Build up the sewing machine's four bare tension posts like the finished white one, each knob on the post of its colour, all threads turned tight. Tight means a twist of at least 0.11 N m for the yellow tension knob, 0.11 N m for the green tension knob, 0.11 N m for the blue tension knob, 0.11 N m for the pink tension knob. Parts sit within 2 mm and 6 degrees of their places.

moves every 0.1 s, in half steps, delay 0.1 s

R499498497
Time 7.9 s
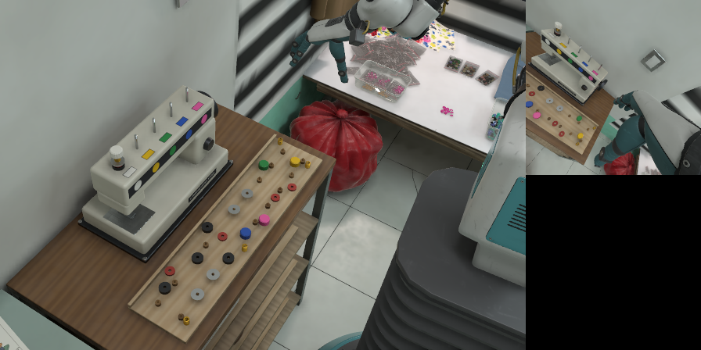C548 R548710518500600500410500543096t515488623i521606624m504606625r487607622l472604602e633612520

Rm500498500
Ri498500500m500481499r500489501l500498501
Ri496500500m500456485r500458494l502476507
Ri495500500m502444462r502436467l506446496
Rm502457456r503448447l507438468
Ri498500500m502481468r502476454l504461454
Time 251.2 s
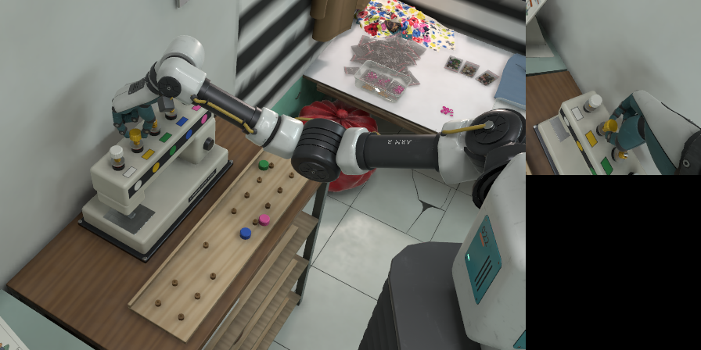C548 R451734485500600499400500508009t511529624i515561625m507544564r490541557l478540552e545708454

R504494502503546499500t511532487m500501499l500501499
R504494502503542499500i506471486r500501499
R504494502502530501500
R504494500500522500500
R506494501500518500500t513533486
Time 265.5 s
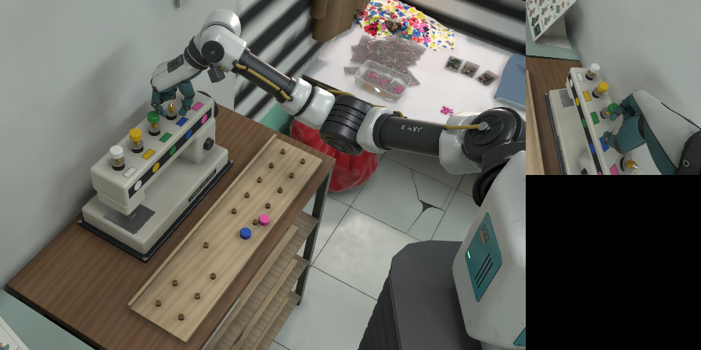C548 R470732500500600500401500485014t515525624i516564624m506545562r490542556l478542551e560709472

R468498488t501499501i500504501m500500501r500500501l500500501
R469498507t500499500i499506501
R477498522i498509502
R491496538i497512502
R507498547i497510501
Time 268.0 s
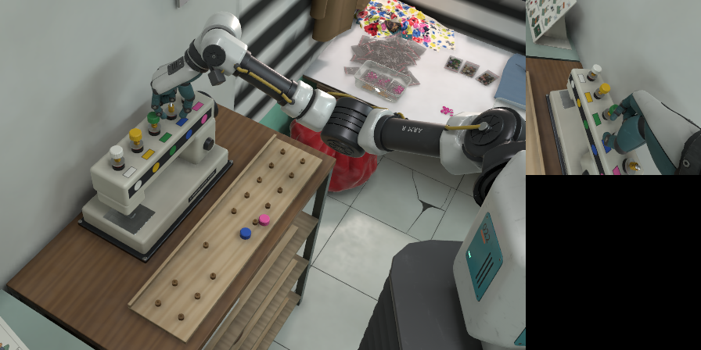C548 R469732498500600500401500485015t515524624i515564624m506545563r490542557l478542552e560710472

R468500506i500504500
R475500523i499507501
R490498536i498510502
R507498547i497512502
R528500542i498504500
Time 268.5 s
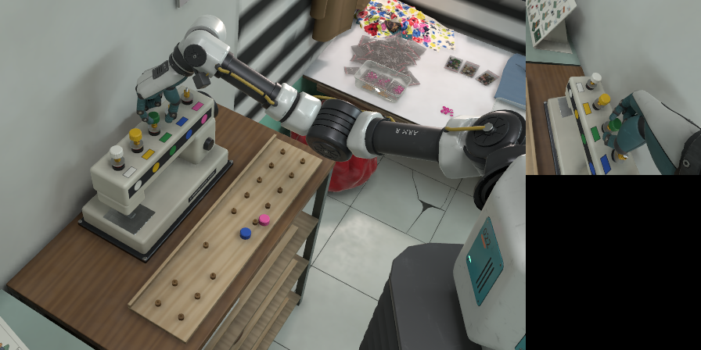C548 R462733497500600499401500483017t515524624i516568625m506545563r490542557l478542552e552706467

R539498520i499496500
R538494493i500494500
R529494470i501491499
R514496447i502489499
R503496429i502490499
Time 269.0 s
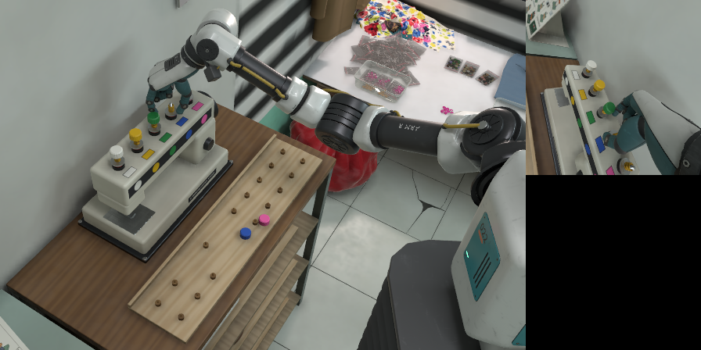C548 R468733504500600501401500486021t515524624i514574626m506545563r490542557l478542552e559708472

R487498443
R476500476i500502500m500499502r500499501l500499501
R475500518i500504501m500501504r500500503l501498502
R480498543t500499501i500505501m500500505r500499504l501498505
R492496559m500500503l501499504
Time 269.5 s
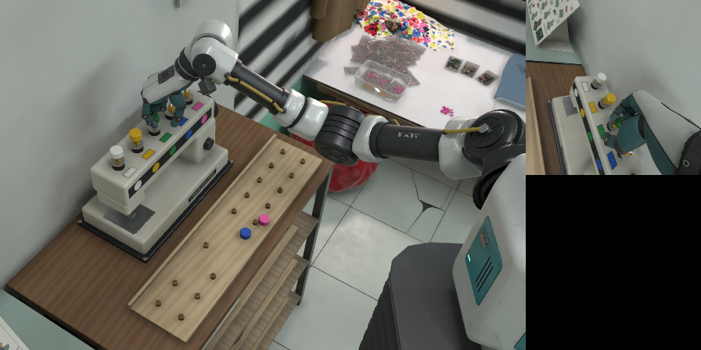C548 R465733494500600500401500484016t515524624i516566625m506544565r490542558l478541553e556710468

R506494562i498502500m500499505l500500503
R520496549m500499505r500500502l500500502
R528494519i499493499
R530494482i500497500r500500502
R527494453i500499500m500500502r500500502l501500501
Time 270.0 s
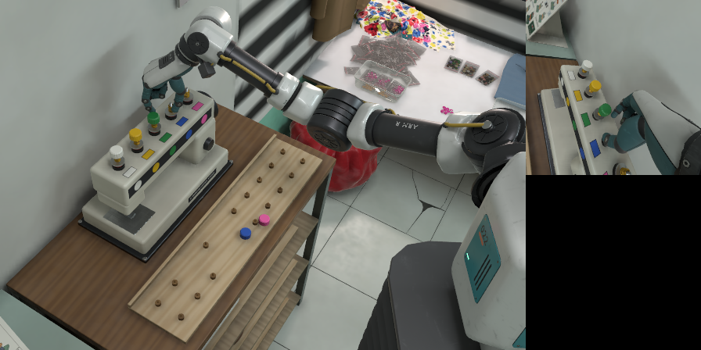C548 R465733506500600500401500484019t515523625i515571626m506544572r490541562l478540557e554704471

R515496438r500500502
R501498428r500500502
R486500445i500508501l500499501
R474500475i500507501r500499501
R472498515i500502500r500499501
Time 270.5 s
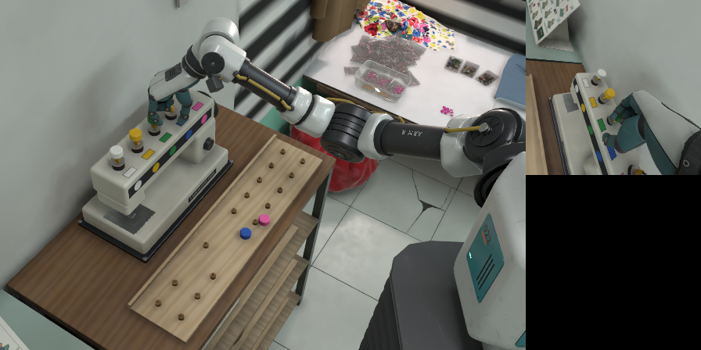C548 R468733494500600500401500484018t515523625i515569625m506544574r490541565l479540559e560712470

R476496537
R480496535i500499500
R480496517t500503500
R484496501t500507499i500492499m500500499r500500499
R489496494t501513497i501487497m500500497r500500497l501500498
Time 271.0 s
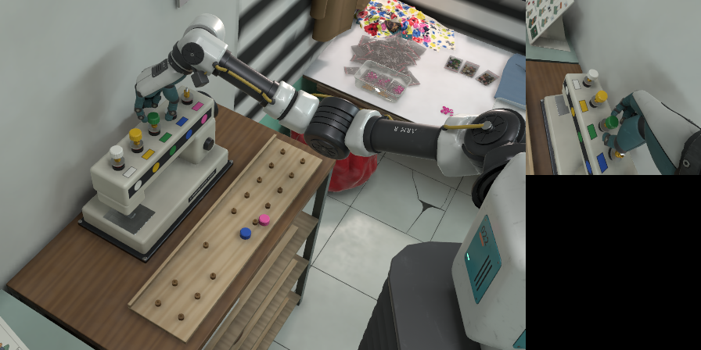C548 R461734499500600500401500484020t515524625i516573626m506544574r490540566l478539559e551705467

Rt500499500i500498500m500500501r500500501l501500500
Rr500500501
Rt500495501i499503501m500500502r500500502
Rt500505499i500496499
Rt501513497i501488497m500500497r500500497l500500498
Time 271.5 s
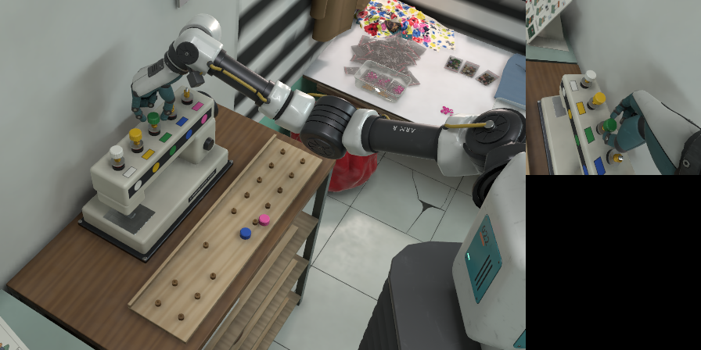C548 R459734499500600500401500484016t515525625i515569626m506543574r490540566l479539559e550704465

Rt500505500i500495500m500501500r500500501l500500501
Rt500501500i500501500m500500501r500500501l500500501
Rt500507498i501494498m499500500r500501500l500501500
Rt501514496i502487496m500500497r500500497l500500497
Rt501516495i502485495l501500497
Rm500500497r500500497l501500497
Rt501516495i502486496m500500497r500500497l501501498
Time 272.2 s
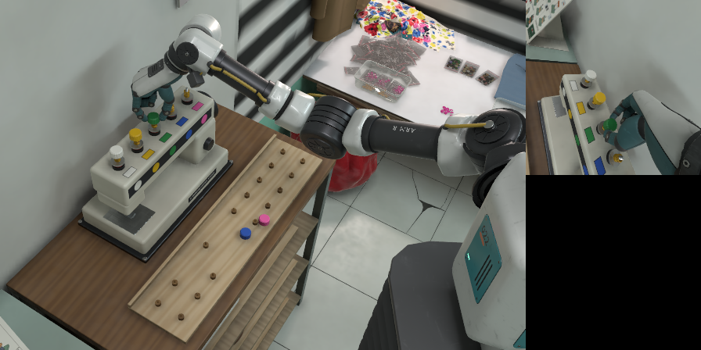C548 R459734499500600500401500484010t516529624i516564624m506544571r490540563l479539557e550704465

Rm500500497l500500498
Rm500500497r500500497l500500498
Rt501519494i502482494m500500497l500500498
R502494496500508500500t502528489i504473489m500500497r500501497l500501498
R502494496500518500500t503530488i505472488m500500497l500501498
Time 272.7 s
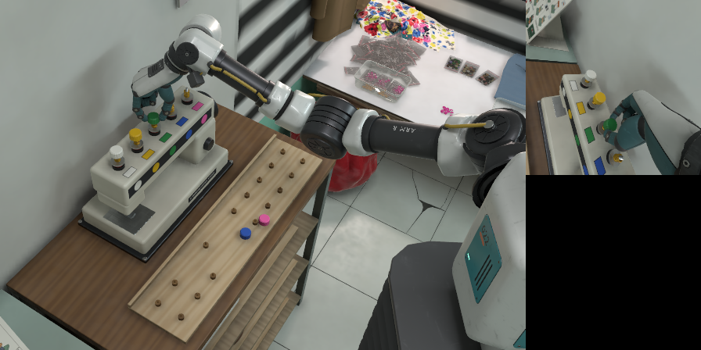C548 R459734499500600500401500485010t516529624i515564625m506544566r491540559l479540554e550704465

R502494496500530500500t503531488m500500497
R503494499500538500500i502472488m500501498r499501498l500501498
R503494499502544501500t504528489i504476490
R503494499502544501500t505521493i503483494m500501499
R503494499502544501500t506522492i503482493r500502499
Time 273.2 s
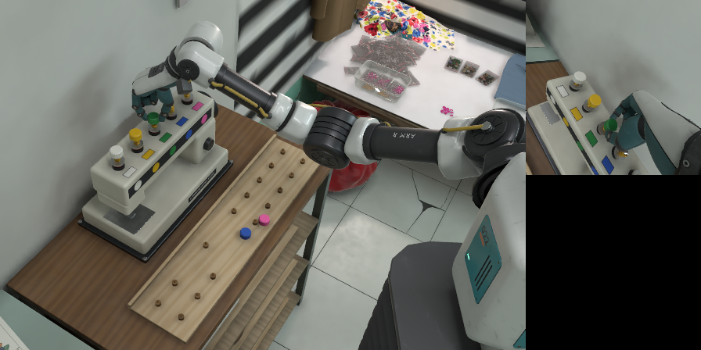C548 R459734498500600500401500516009t511530624i515563624m506545563r490542556l478541551e552710462

R502494501500546500500t508525491i504479492
R503494499500546500500t509528489i504476490
R504494500500544500500t510531487i504474488
R503494499501534498500
R504494500501524498500t511531487
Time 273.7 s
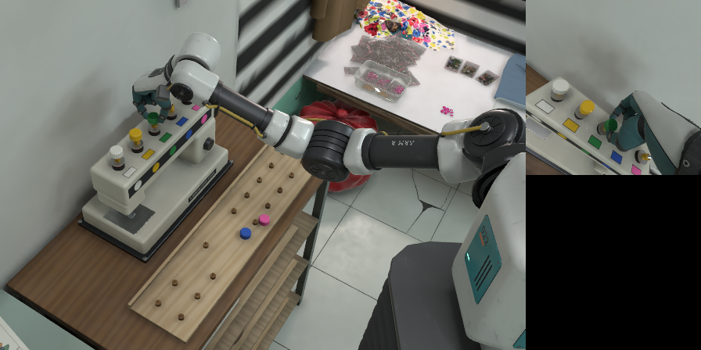C548 R459734499499600500411500546008t510531623i518562624m506545562r490543556l478541551e551713458

R504494497500518500500t512531487i502474488
R504494497500516500500
R503494499500516500500
R504492500501516498500t513531487i505474489
R504492500503516499500
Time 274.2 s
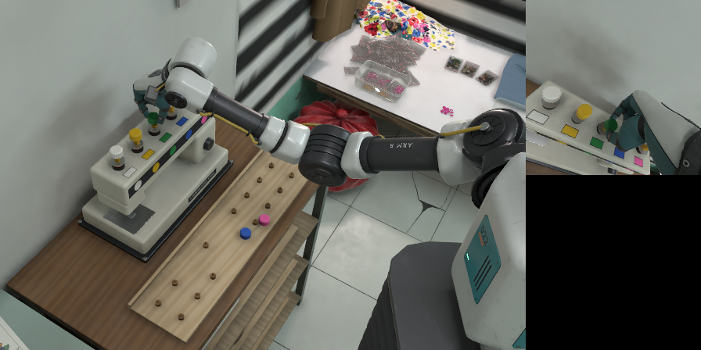C548 R459734499500600500419500558009t510530624i515562624m506545562r490543556l478541551e549713455

R504494497502516501500
R504494497500516500500
R504496497500496500500
hold
Rt513531486
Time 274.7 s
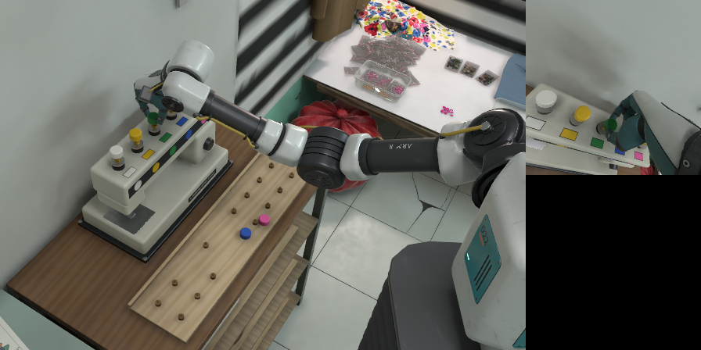C548 R459734499500600500422500563009t512530624i516563624m506545562r490543556l478541551e548713454

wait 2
Rt508521493i502483494
Rt502505499i501496499
Rt500498500i500501500
Rt500496500i500503500
Ri500503500
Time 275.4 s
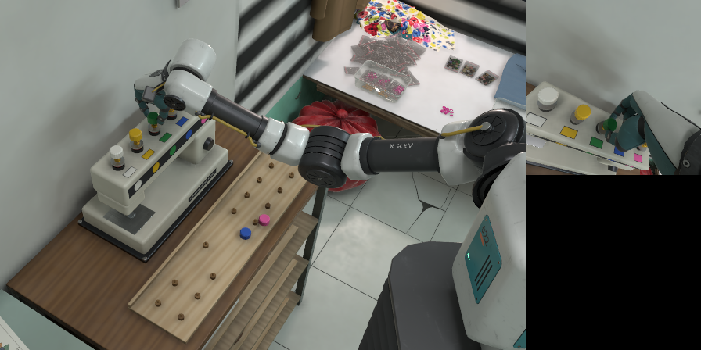C548 R460734499500600500421500562012t512529624i516565625m506545562r490543556l478541551e549713454

hold
R502490496t501498500m500500501
R504478497t502497500m500499505r500499502l501498503
R510466494i500501500m500499506r500498506l500498505
R529458484t501499501i499501501m500500506r500498504l500499504
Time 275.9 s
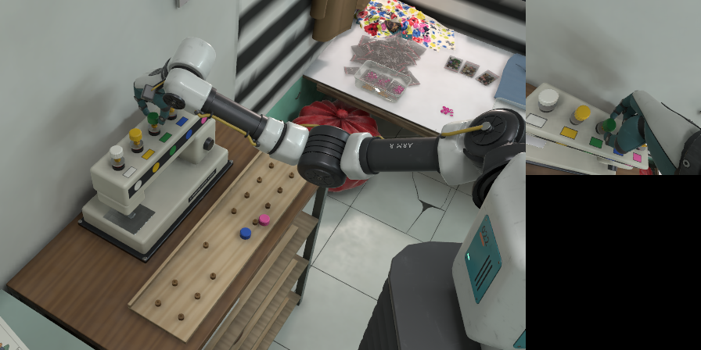C548 R460732499500600500421500562016t514525624i516568625m506544565r490542557l479540552e548713454

R551462468t501501500m500500508r500498508l500499506
R577478452500498500500t501506499i500496499m500499505r500499505l501500504
R592498444498496499500t501501500i500500499m500500502r500500502l500500502
R599518439498494499500i500501500m500500502r500500502l500500502
R597532440l500500501
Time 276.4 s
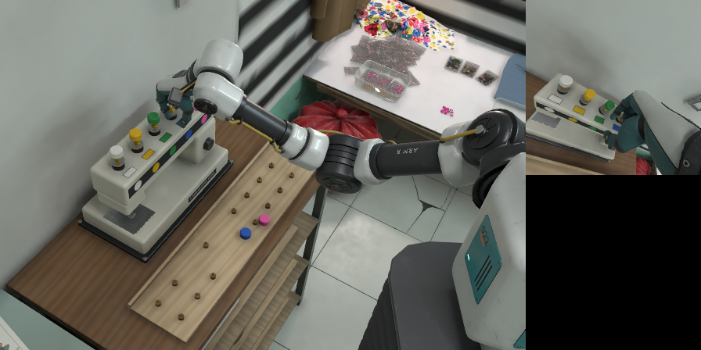C548 R475727490499600500421499561014t515527624i515567625m507544573r490540564l478539558e558721458

R594546441499494497500
R590554443499494497500
R586564448
R580572451498496499500
R571582456498494499500
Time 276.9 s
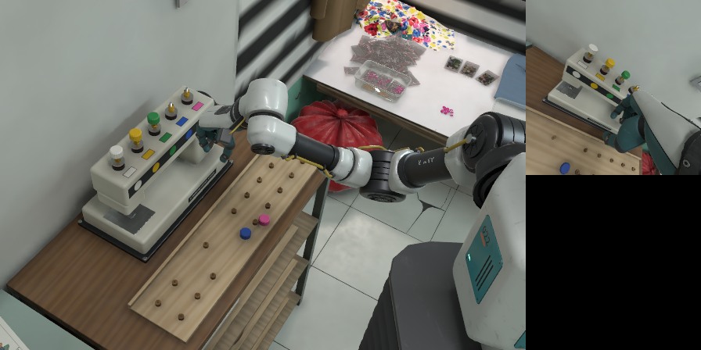C548 R496740477500600500418500558016t515525624i515569625m507544574r490540566l478539559e582733462

R564590459500494500500
R554598465500494500500
R545602469
R535606476500494500500
R527606483
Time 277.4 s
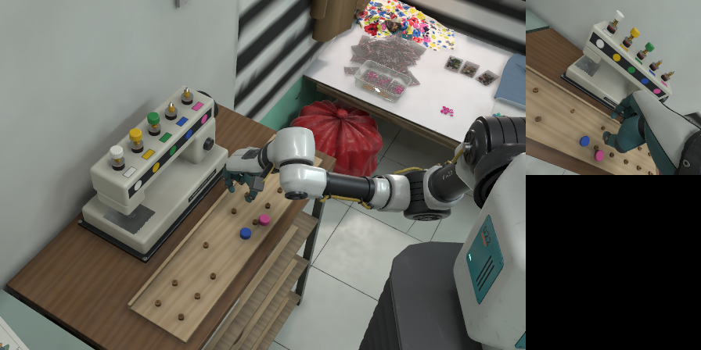C548 R510765469500600500416500554016t515525624i515569625m507544574r490540566l478539559e607742455

R520600488500496500500
R511584492
R505564494500498500500
R502544496
R499528497
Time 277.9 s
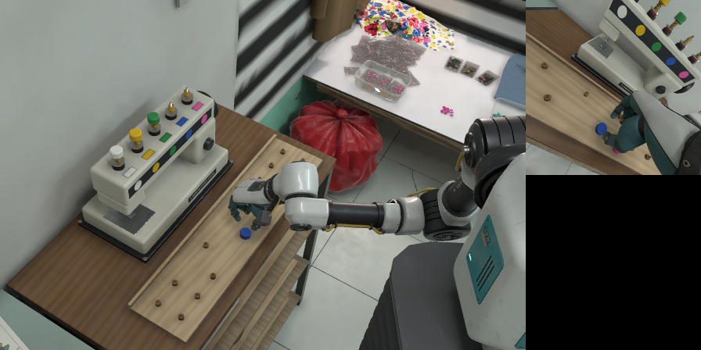C548 R513784467500600500414500552016t515525624i515569625m507544574r490540566l478539559e613745448

R499516497
hold
hold
R500498500
hold
hold
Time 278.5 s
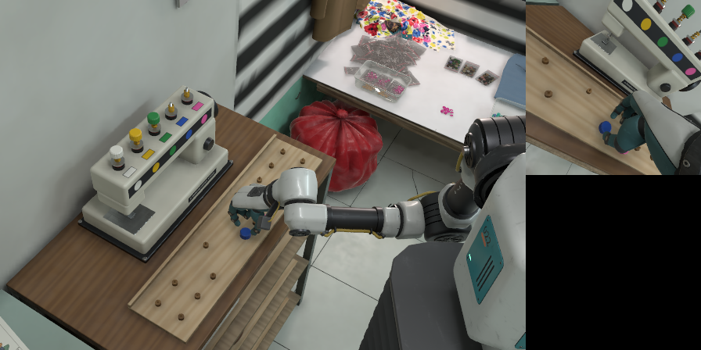C548 R513787467500600500414500552016t515525624i515569625m507544574r490540566l478539559e614745446

R500502500
R500510500
R499518502
R500522500
R500516500
R501510498t500502500i500497500
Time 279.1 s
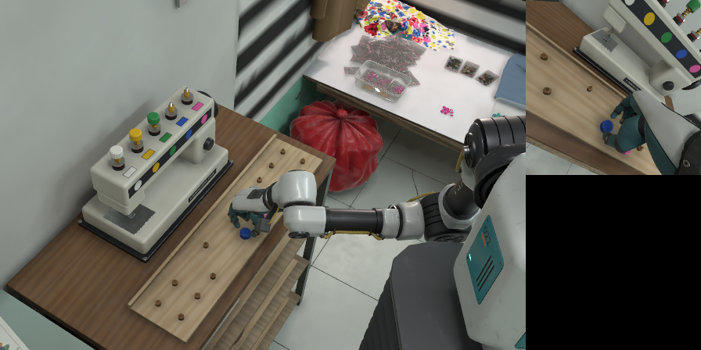C548 R513790468500600500414500552016t515525624i515569625m507544574r490540566l478539559e614745446

R501504498t500505500i500495500
R499502497i500495500
R499500497t500504500i500495500
R499500497t500503499i500495499m500500499
Rt501509498i502489497m500500497r500500498l501500498
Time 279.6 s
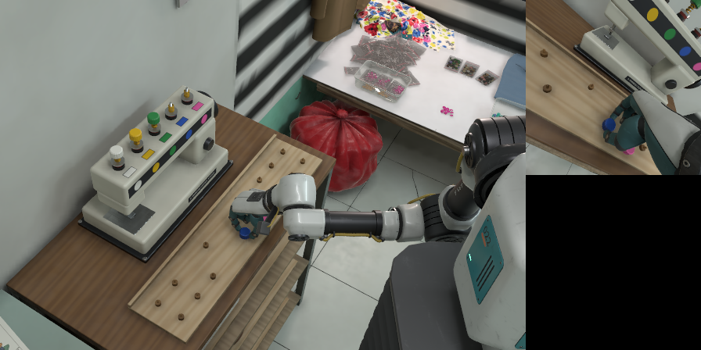C548 R513792468500600500414500552012t515528625i515566626m507544574r490540566l478539559e614746445

Rt501516495i502484494r500500497
R501500498t501517495m500500497l501500497
Rt501518495i502484495m500500497r500500497
Rm500500497r500500497l501500497
R499496497m500500497r500500497
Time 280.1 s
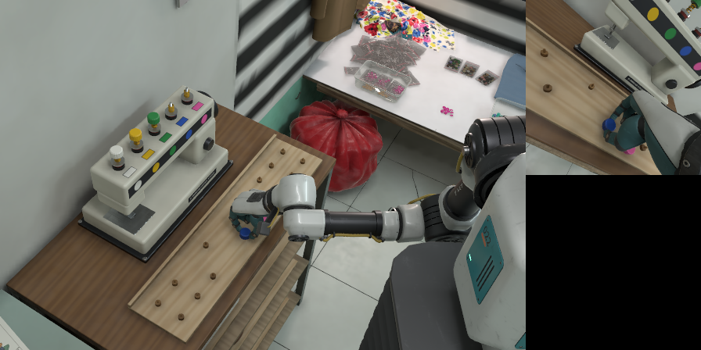C548 R513792468500600500414500552010t515529624i515564625m507544570r490540563l479539556e614746445

R499486497m500500497r500500497l500500498
R498470499m500500497r500500497l500500498
R497448501
R498432504m500500497r500501498l500501498
R494410508500492500500
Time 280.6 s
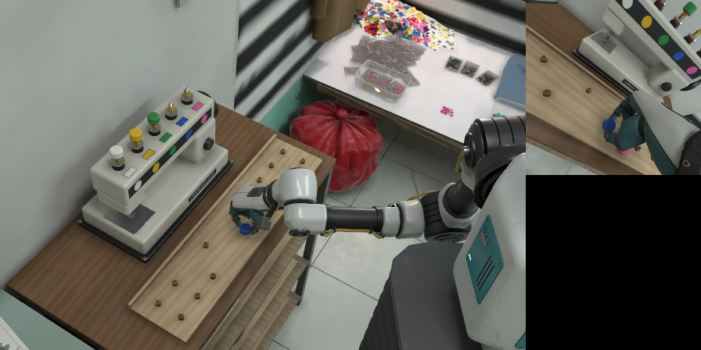C548 R513786468500600500414500552010t515530624i515564625m507544566r491540559l479539553e614745447

R489398512501484498500
R483386520501478498500m500501498r499501499l500501499
R480388526500478500500
R473388534500478500500
R471392539498476499500r500501499l500501499
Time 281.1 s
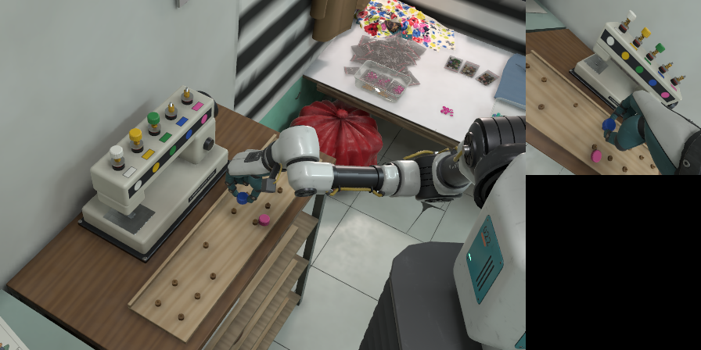C548 R510762473500600500408500540010t515530624i515564625m507545563r490541557l478541551e611736465

R463398546498476499500
R455402551500476500500
R448410556500478500500r500502499
R443416563500478500500
R435428568500476500500
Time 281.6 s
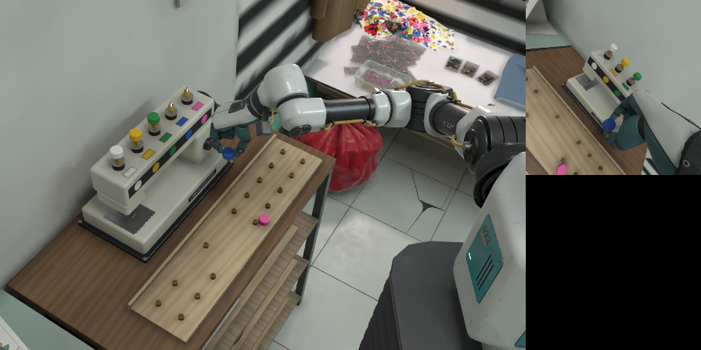C548 R500739485501600500402501521010t515530624i515564625m507545563r490543556l478542551e603710490

R429440571499476502500
R422454572499476502500
R417466572502478501500
R417480565502478501500
R420492558502480501500
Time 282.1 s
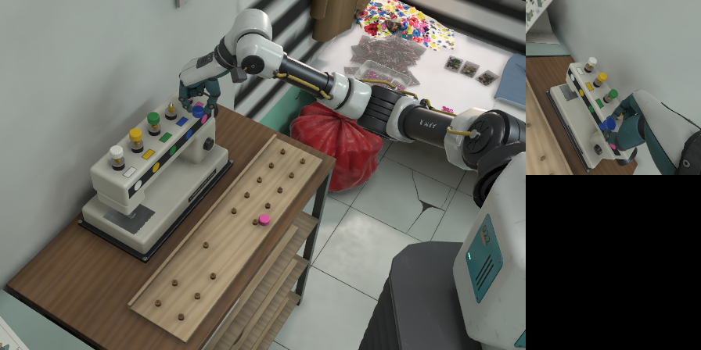C548 R482728503500600499400500502010t515530624i515564625m507545563r490543556l478542551e580710485

R433502546
R448506534502494501500
R467506521
R483506511
R494506503
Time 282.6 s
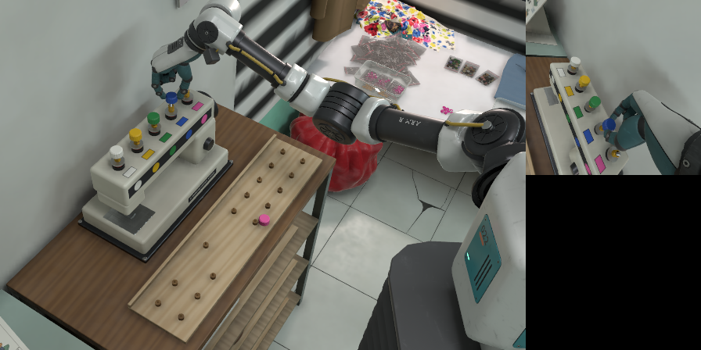C548 R468729512500600499400500494010t515530624i515564625m507545563r490543556l478542551e557702474

R502504501
hold
hold
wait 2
R505500496
R505502496
